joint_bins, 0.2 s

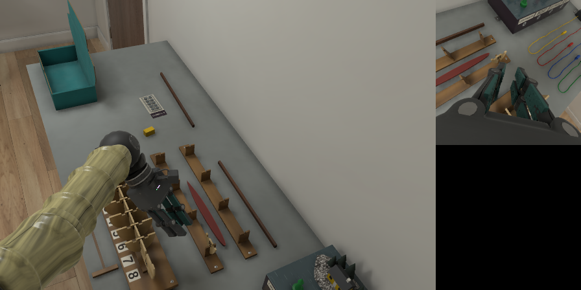R joints 130 64 37 120 61 83 116, 684 -495 139, 31 -53 -79, -86 -51 0, 22. Torso joints 584. Camera 374 -966 948, 47 55 -69, 80 -59 8

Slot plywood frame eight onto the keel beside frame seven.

120 116 132 111 143 136 148 50 128
